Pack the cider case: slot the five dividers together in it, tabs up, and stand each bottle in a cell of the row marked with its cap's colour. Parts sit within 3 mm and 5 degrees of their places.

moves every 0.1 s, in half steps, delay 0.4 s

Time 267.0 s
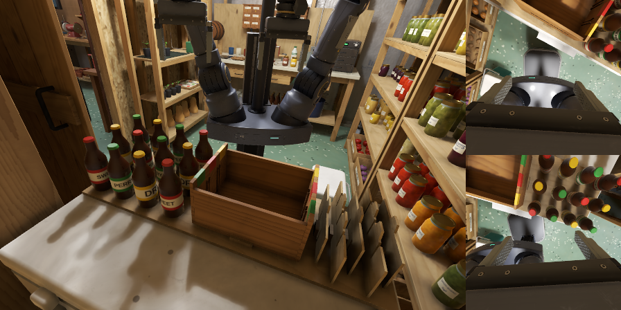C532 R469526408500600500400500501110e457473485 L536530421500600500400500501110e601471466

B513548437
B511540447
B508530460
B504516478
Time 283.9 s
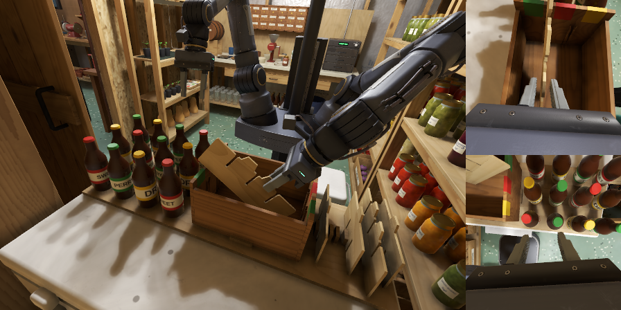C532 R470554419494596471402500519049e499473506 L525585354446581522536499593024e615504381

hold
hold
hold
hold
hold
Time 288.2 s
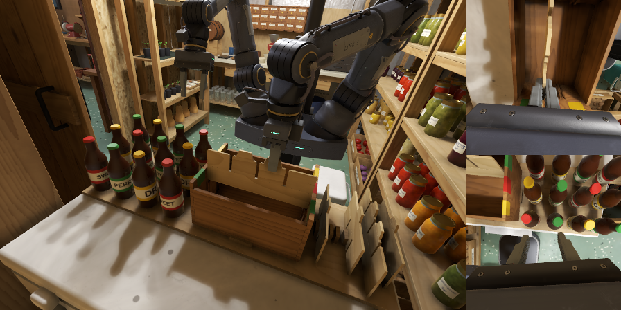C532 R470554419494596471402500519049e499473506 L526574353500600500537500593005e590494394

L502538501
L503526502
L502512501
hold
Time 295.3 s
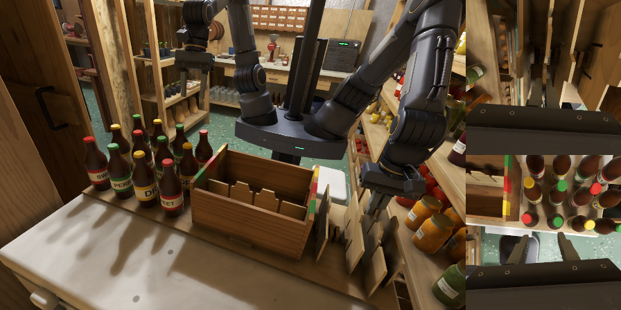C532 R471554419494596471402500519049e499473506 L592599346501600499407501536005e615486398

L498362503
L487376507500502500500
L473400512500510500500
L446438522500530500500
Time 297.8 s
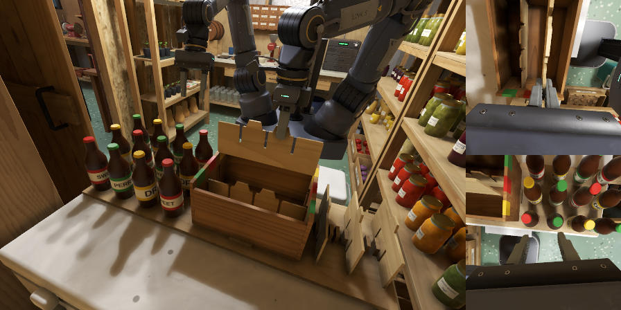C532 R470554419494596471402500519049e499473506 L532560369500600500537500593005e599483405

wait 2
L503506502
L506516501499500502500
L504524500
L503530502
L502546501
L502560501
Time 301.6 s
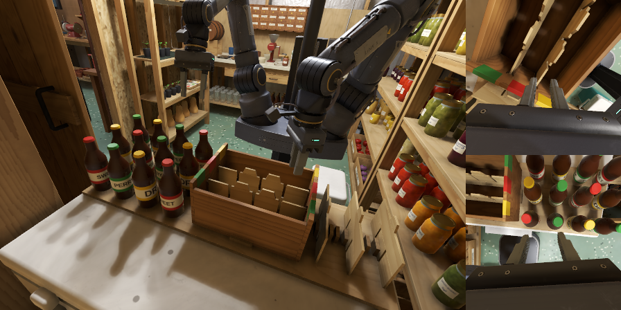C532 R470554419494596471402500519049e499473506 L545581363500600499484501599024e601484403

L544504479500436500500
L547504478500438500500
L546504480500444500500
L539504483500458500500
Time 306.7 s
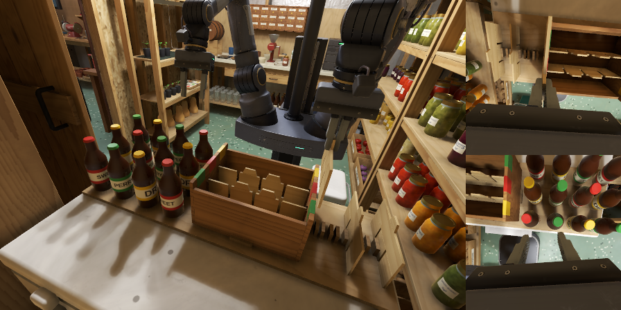C532 R471554419494596471402500519049e499473506 L553556352502600500407502537005e603479410

L403504542
L403508542501500503500
L409520538
L418532536
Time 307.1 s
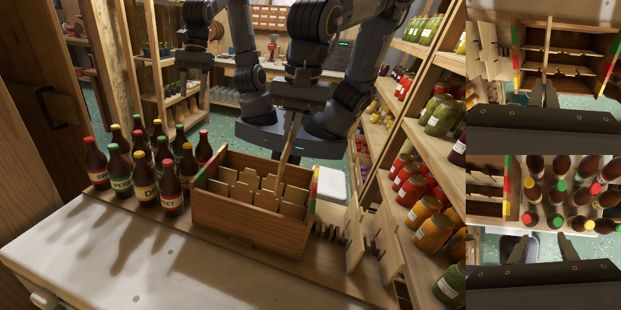C532 R470554419494596471402500519049e499473506 L532557360501600500407501536005e591482410

L441532527
L465526517
L487512507499500502500
L498502503
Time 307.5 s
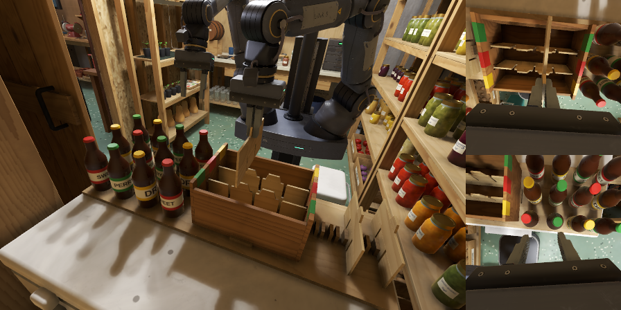C532 R470554419494596471402500519049e499473506 L512560368501600501407500536005e578488410

hold
hold
hold
hold
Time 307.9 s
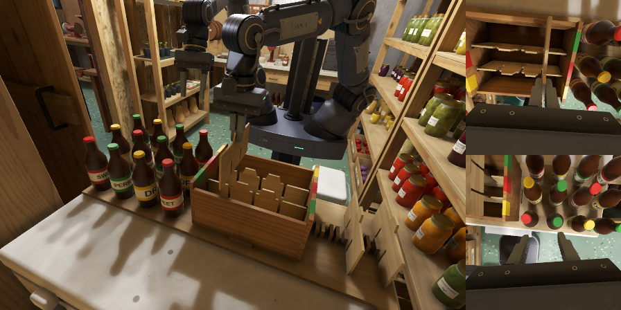C532 R470554419494596471402500519049e499473506 L505564371500600500407500536005e571492411

L504498500
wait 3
L504508500
L504520500498500499500
L504530500
L503536502
L503546502
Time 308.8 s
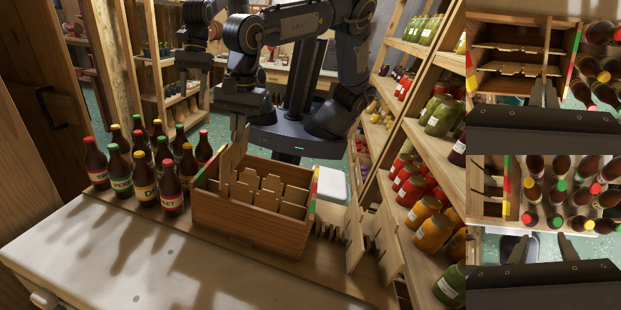C532 R470554419494596471402500519049e499473506 L505564371500600500407500537005e571492411

L503554502
L503556502
L504558500
L503558499
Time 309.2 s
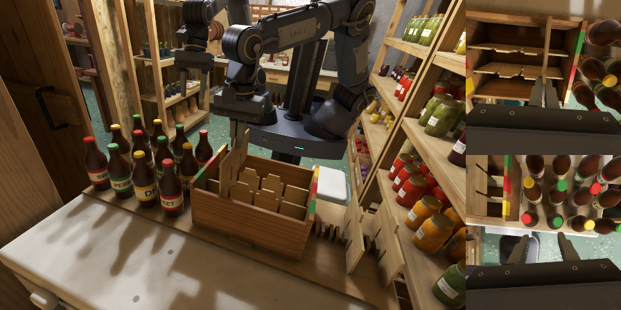C532 R470554419494596471402500519049e499473506 L505570371501600500407501537005e570492410

L502556501
L503554502
L503550502
L503538502
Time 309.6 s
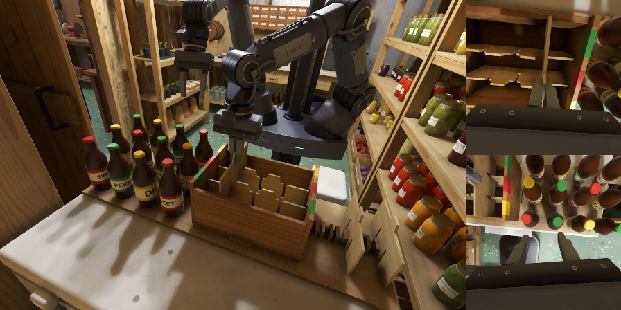C532 R470554419494596471402500519049e499473506 L505582371501600500407501536005e568495409

L502526501500500500519
L502512501
L502504501
hold
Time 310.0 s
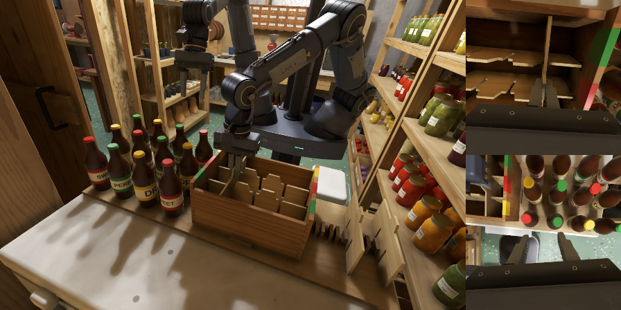C532 R470554419494596471402500519049e499473506 L505593371501600500407501536005e565499407

hold
hold
hold
hold
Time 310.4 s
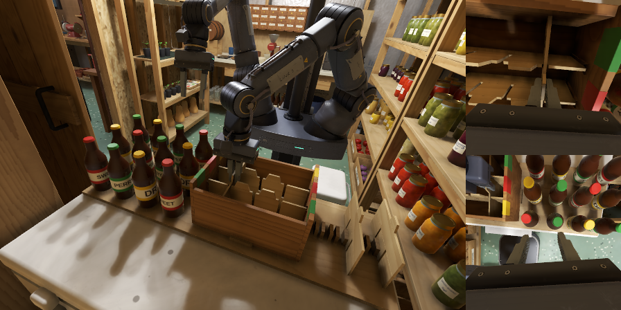C532 R470554419494596471402500519049e499473506 L505597371501600500407501536015e564501406

L502482501
L504464500
L507436499
L514418499
L535426490
L563452483
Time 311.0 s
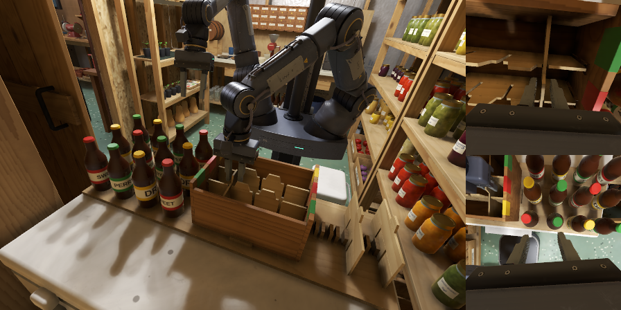C532 R470554419494596471402500519049e499473506 L505596371501600500407501536024e564500406

L589480472
L604494467
L608504467
L609504465
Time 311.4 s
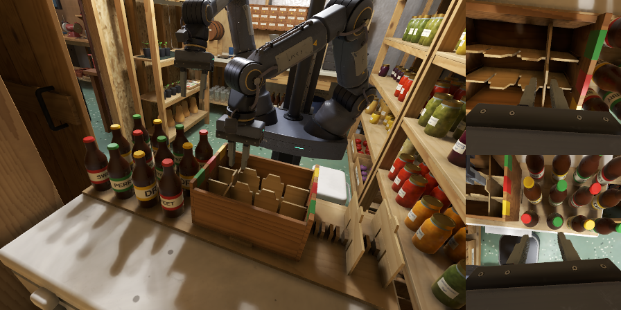C532 R470554419494596471402500519049e499473506 L508582370501600500407501537024e570494408

L611504466500500500500
L611504466
L608504467
L611506466500500500500
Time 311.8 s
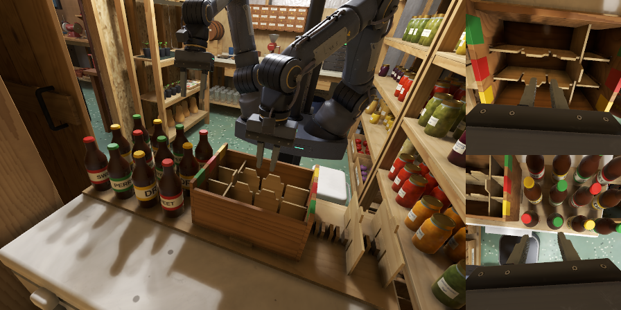C532 R470554419494596471402500519049e499473506 L527580364501600500407501537024e583487407

L608504467
L608504467
L607504466
L597504470
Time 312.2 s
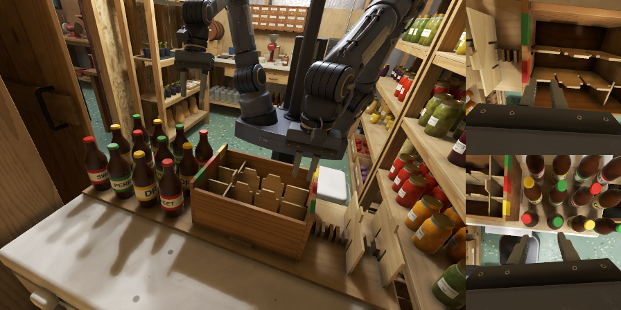C532 R470554419494596471402500519049e499473506 L550581357500600500407500537024e597483405

L575504478500500500500
L552502486
L525500493
hold
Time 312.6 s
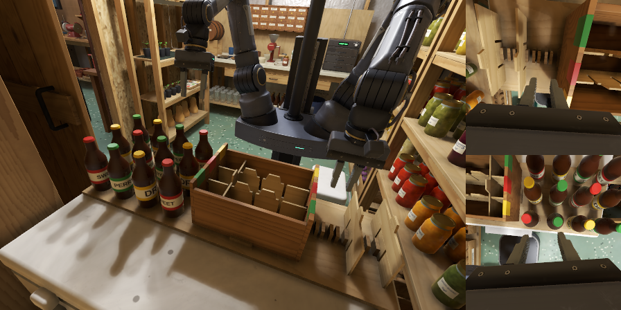C532 R470554419494596471402500519049e499473506 L571583350500600500407500537024e609482405

L502498501
hold
L500500500
L497506494
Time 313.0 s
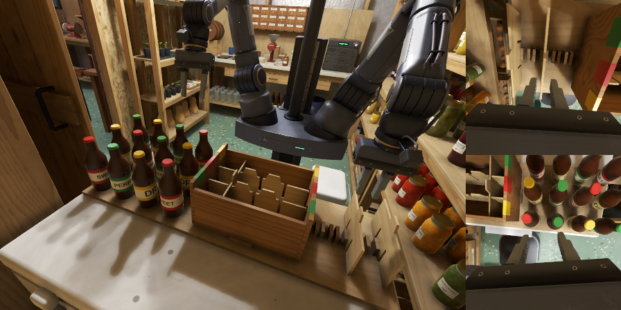C532 R471554419494596471402500519049e499473506 L583583346500600500407500537024e614482404

L493514487
L491530479
L490544476
L494554483
L498552495
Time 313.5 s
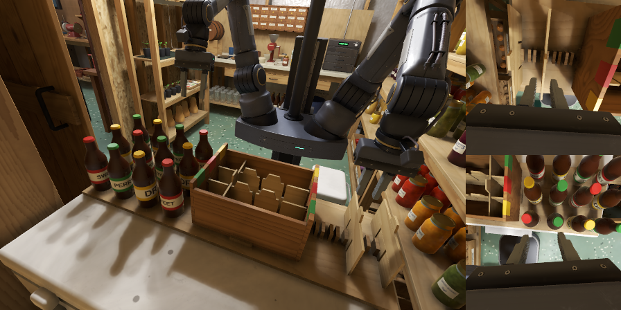C532 R471554419494596471402500519049e499473506 L583584346500600500407500537024e613482404

L502540501
L502528504
L501512503
L501504503
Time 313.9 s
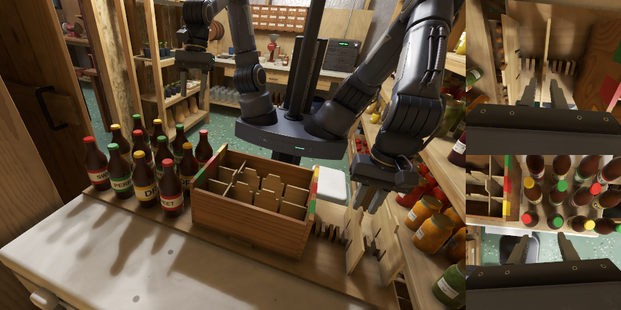C532 R470554419494596471402500519049e499473506 L581592341500600500407500537024e610487397

hold
L502498501500500500477
hold
hold
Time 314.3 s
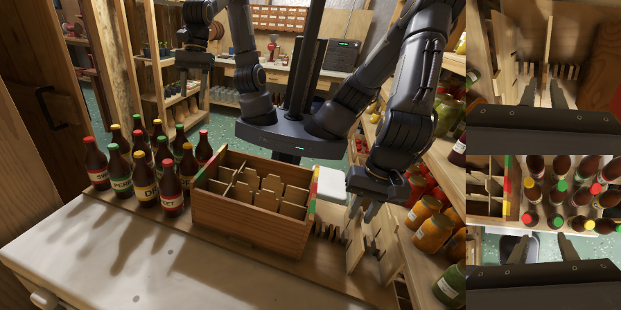C532 R471554419494596471402500519049e499473506 L581599341500600500407500537024e608489395

hold
hold
hold
hold
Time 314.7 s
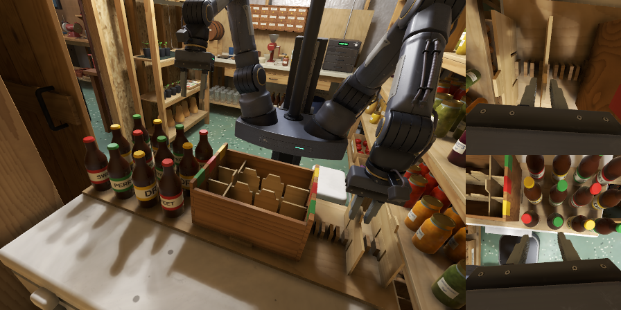C532 R471554419494596471402500519049e499473506 L581599341500600500407500537015e608489395

hold
hold
hold
L499500502
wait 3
L499484502
L499466502
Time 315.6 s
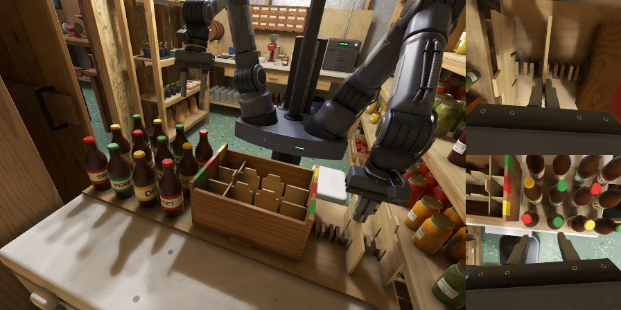C532 R471554419494596471402500519049e499473506 L581599341500600500407500537005e608489395

L501434503
L502410501
L502392501
L501390503
L499392502
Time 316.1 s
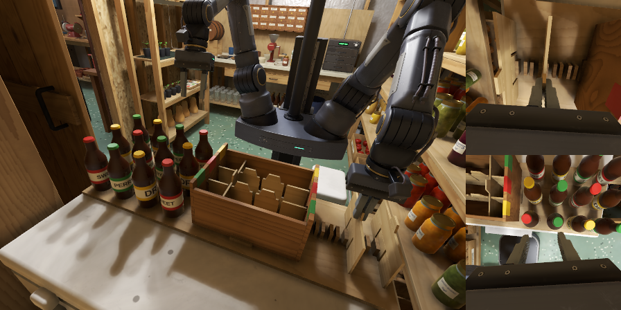C532 R471554419494596471402500519049e499473506 L580596341500600500407500537005e609488396

L494394503
L478412511
L454434520
L427462532
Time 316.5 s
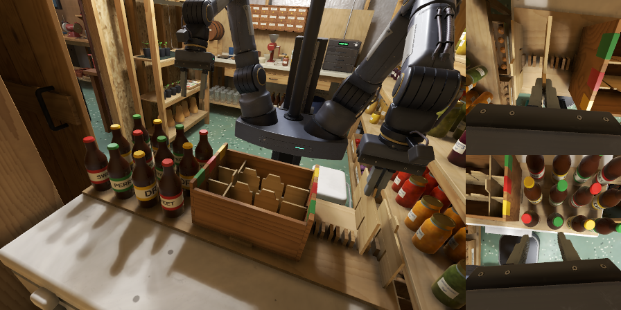C532 R471554419494596471402500519049e499473506 L581576341500600500407500537005e613482404

L409486538
L400498542
L400502542
L399502544
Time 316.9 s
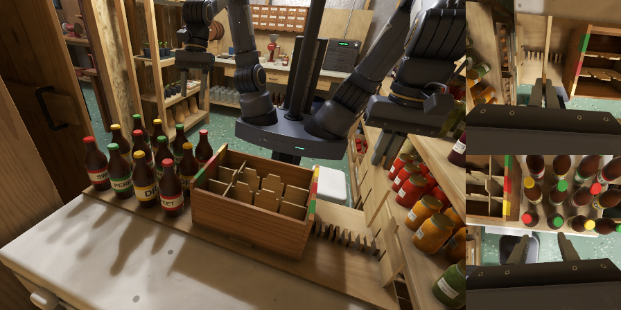C532 R471554419494596471402500519049e499473506 L576558343500600500407500537005e613479409

L400502542
L402504543
L403508542
L407520539
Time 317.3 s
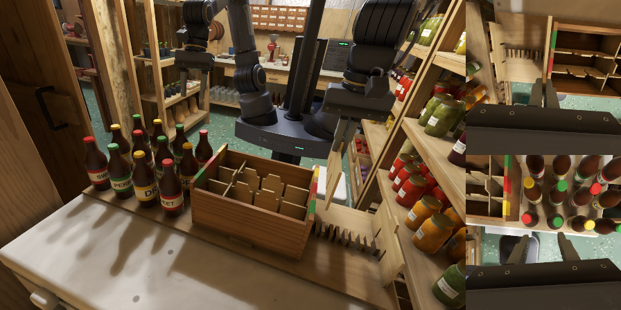C532 R470554419494596471402500519049e499473506 L556556351500600500407500537005e605479409

L419532534
L440534528
L464526519
L486512508
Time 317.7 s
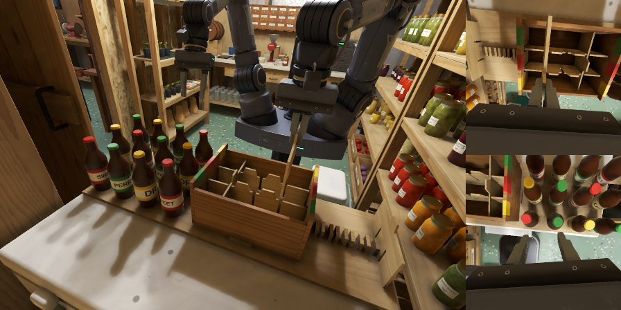C532 R470554419494596471402500519049e499473506 L535557359501600500407500537005e593482409

hold
L502498501
hold
L502500501
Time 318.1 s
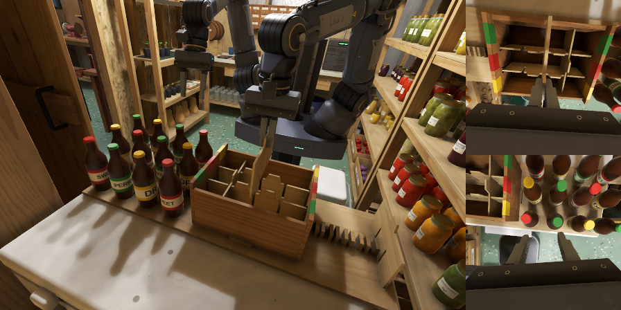C532 R470554419494596471402500519049e499473506 L522564364500600500407500536005e584486409

L503508502
L503518502
L503528502498500499500
L502536501
L502546501
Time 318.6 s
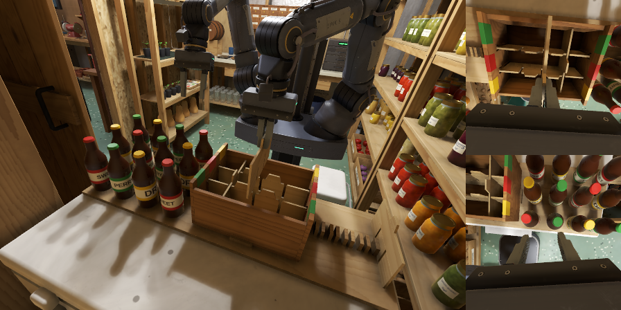C532 R470554419494596471402500519049e499473506 L521564365500600500407500537005e583486409

L504554500
L504556500
L503558502
L502558501
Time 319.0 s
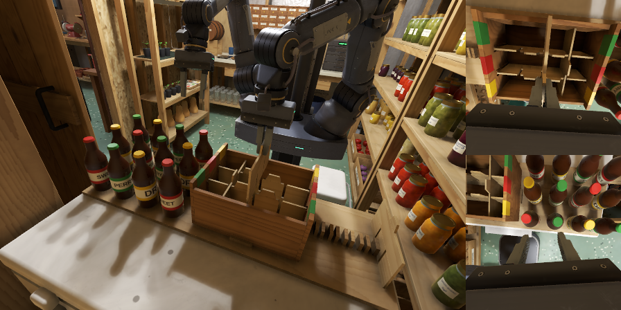C532 R470554419494596471402500519049e499473506 L521570365501600499407501537005e582487408

L502558501
L502554501
L502548501
L503538502
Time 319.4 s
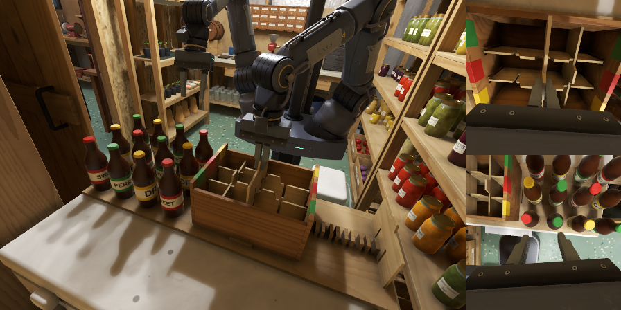C532 R470554419494596471402500519049e499473506 L521582365501600499407501537005e579490406

L503526502500500500519
hold
L502504501
hold
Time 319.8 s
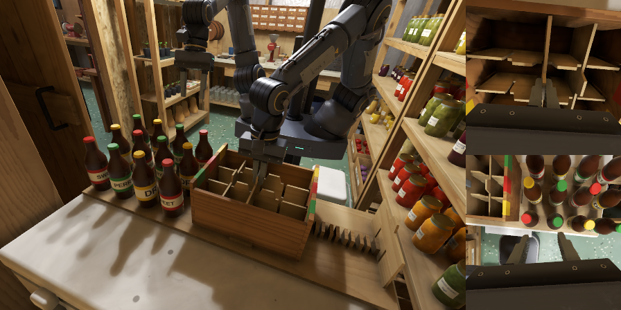C532 R470554419494596471402500519049e499473506 L521593365501600499407501537005e576494403

hold
hold
hold
hold
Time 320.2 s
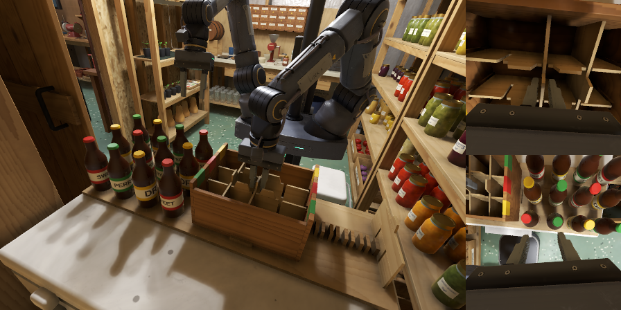C532 R470554419494596471402500519049e499473506 L521597365501600499407501537023e575495402

L502482501
L503462502
L506434501
L514418496
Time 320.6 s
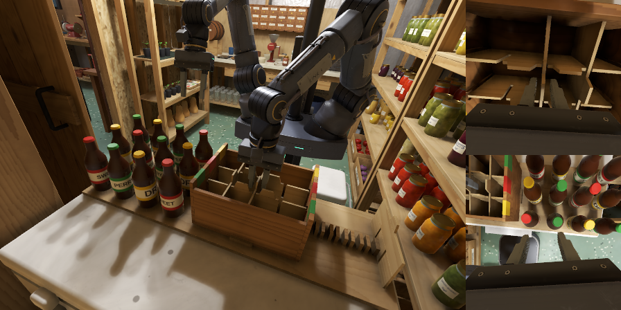C532 R470554419494596471402500519049e499473506 L521597365501600499407501537024e575495402

L536426488
L564454481
L591482473
L606496468
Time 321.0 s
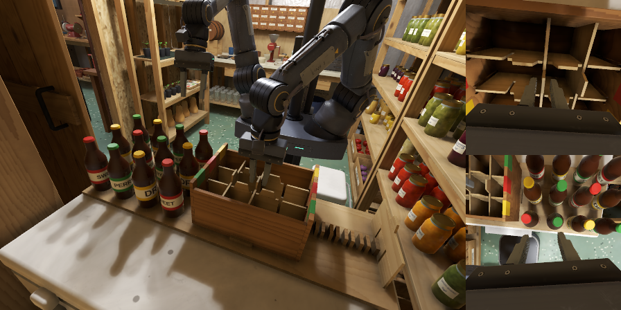C532 R470554419494596471402500519049e499473506 L521590365501600499407501537024e577493404

L608504467
L608504467502500501500
L609504465
L608504467
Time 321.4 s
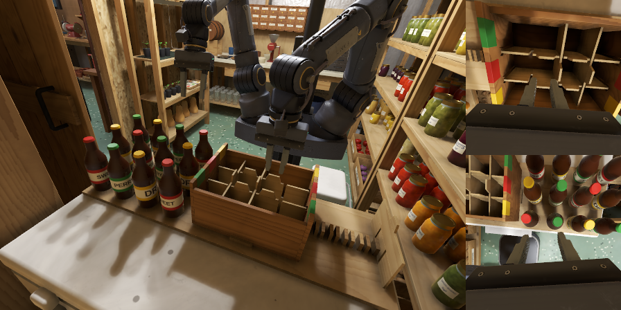C532 R470554419494596471402500519049e499473506 L533580361501600499407501537024e587486405

L608504467
L611504466
L609506465
L609506465
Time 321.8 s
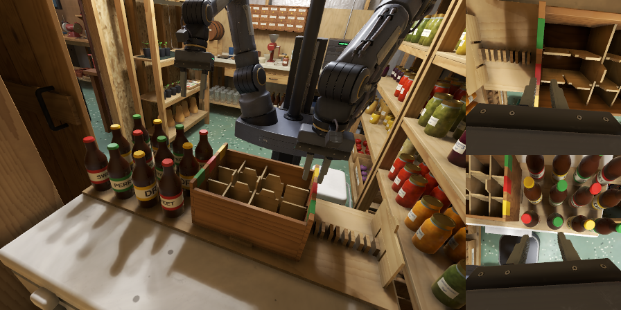C532 R470554419494596471402500519049e499473506 L555581354500600500407500537024e601483404

L606504468
L597502470
L577502477
L549502486
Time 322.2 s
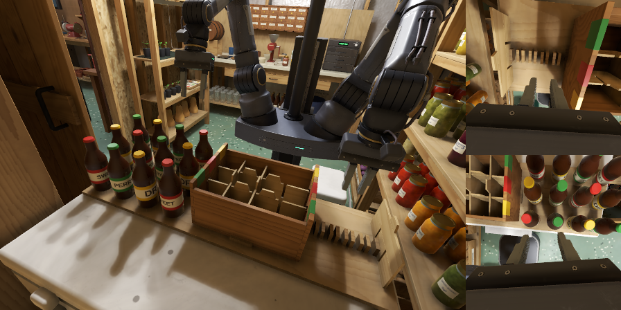C532 R471554419494596471402500519049e499473506 L577582347500600500407500537024e612482404

L525500493
hold
hold
L501500503
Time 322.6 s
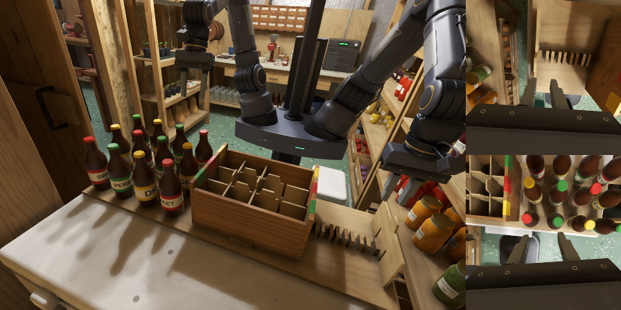C532 R471554419494596471402500519049e499473506 L596583341500600500407500537024e620483403

hold
L501498503499500502500
L499502497
L496510491
L494524483
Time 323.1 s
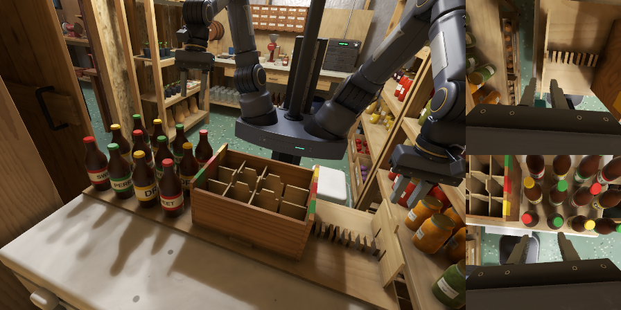C532 R471554419494596471402500519049e499473506 L599583340500600500407500537024e621483403

L490538476
L491548479
L495554488
L499546497
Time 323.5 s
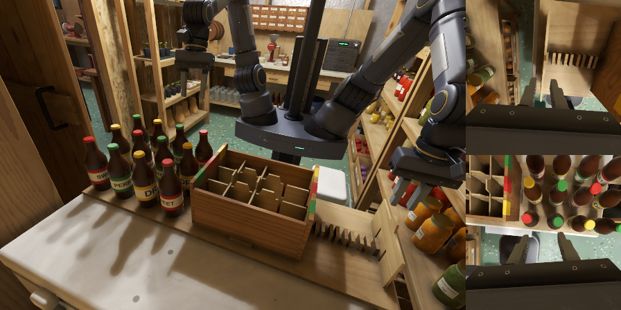C532 R471554419494596471402500519049e499473506 L599585338500600500407500537024e621484402

L501534503
L501520503
hold
hold
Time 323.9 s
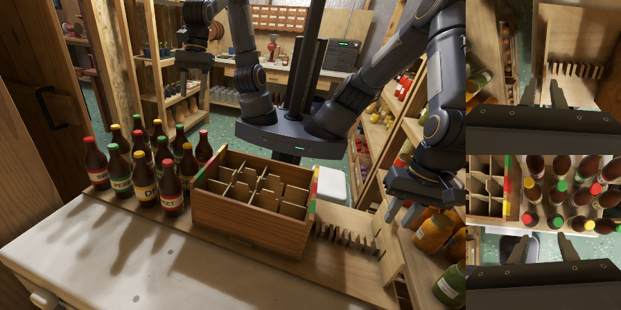C532 R471554419494596471402500519049e499473506 L598595335500600500407500537024e618489395

hold
L501498503500500500477
hold
hold
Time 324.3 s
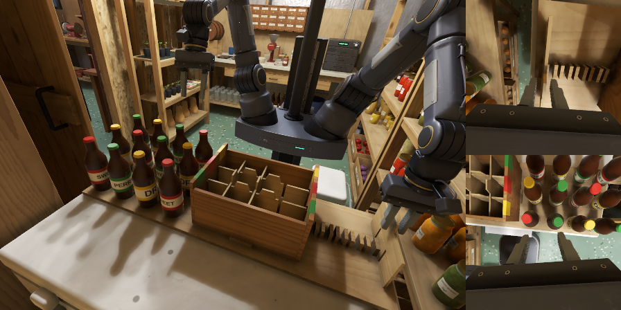C532 R471554419494596471402500519049e499473506 L598599335500600500407500537024e617491393

hold
hold
hold
hold
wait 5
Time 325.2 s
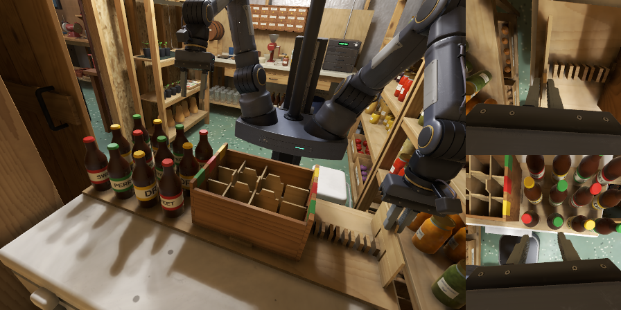C532 R471554419494596471402500519049e499473506 L598599335500600500407500537006e617491393

L500484500
L500464500
L499434502
L501410503
L501394503
L501388503
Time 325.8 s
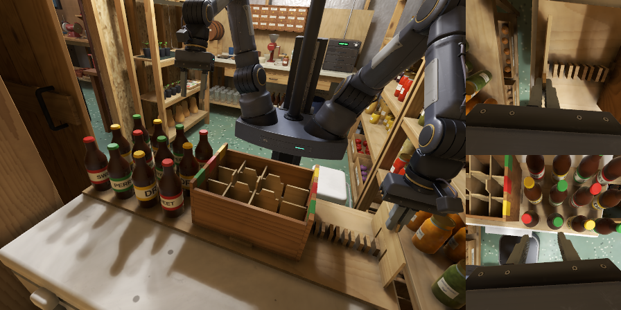C532 R471554419494596471402500519049e499473506 L598597335500600500407500537005e617491393

L498390503
L494394503
L475408511
L451434521
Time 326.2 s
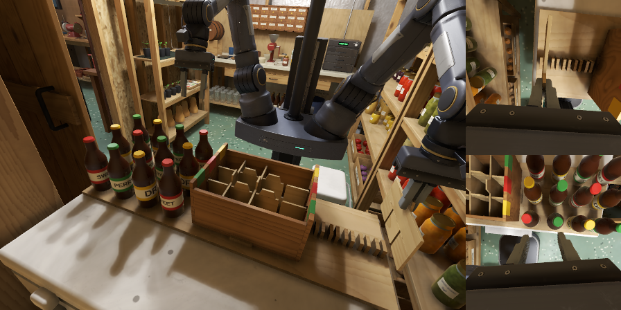C532 R471554419494596471402500519049e499473506 L598578335499600500407500537005e619485400

L425466531
L407486539
L399500544
L396502545
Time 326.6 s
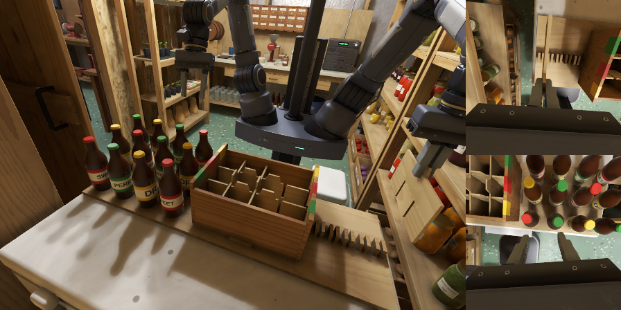C532 R471554419494596471402500519049e499473506 L594559336499600500407500537005e621481407

L399502544
L397502543
L400504542
L400508542
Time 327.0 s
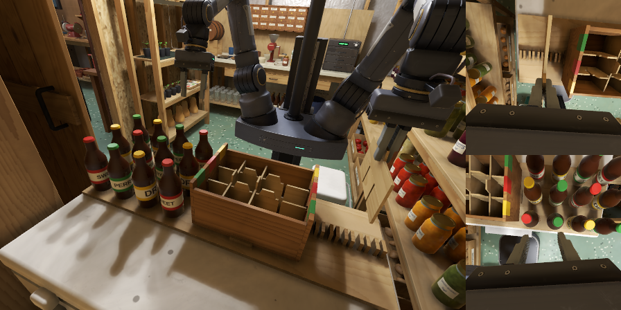C532 R470554419494596471402500519049e499473506 L575556343500600500407500537005e615479409

L407520539
L415530537
L440532528
L462526518
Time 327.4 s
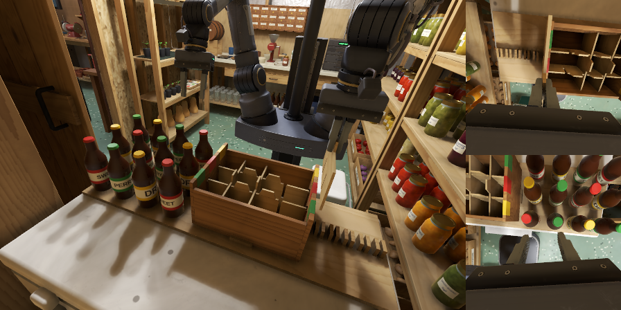C532 R470554419494596471402500519049e499473506 L554557352500600500407500537005e606480409

L486514508
L498504503
hold
hold
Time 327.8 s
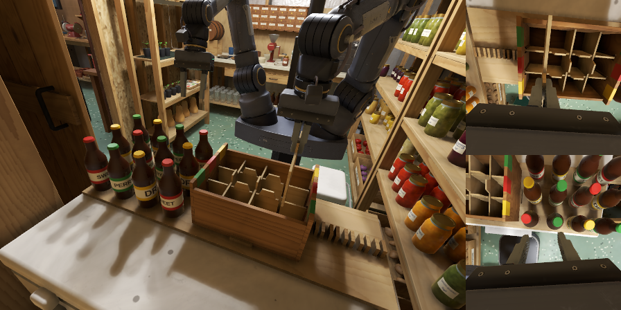C532 R470554419494596471402500519049e499473506 L538563358500600500407500537005e596482408

L502508501498500499500
L502520501
L503530502
L503536502
L503544502
